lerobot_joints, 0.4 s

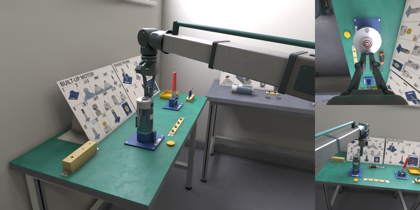R joints 25 95 187 187 0 -95 64, 806 -346 211, 0 0 -100, 100 3 0, 8. Torso joints 651. Base. Camera 452 498 500, 33 -88 -35, -93 -35 2
{"j1.pos": 24.6, "j2.pos": 95.3, "j3.pos": 187.2, "j4.pos": 187.2, "j5.pos": 0.0, "j6.pos": -95.2, "j7.pos": 63.5, "grip.pos": 9, "t1.pos": 650.9, "forward.pos": 0.0, "left.pos": 0.0, "turn_left.pos": 0.0}

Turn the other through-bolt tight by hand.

{"j1.pos": 24.6, "j2.pos": 95.4, "j3.pos": 184.3, "j4.pos": 184.3, "j5.pos": -0.1, "j6.pos": -95.3, "j7.pos": 103.6, "grip.pos": 13, "t1.pos": 650.9, "forward.pos": 0.0, "left.pos": 0.0, "turn_left.pos": 0.0}
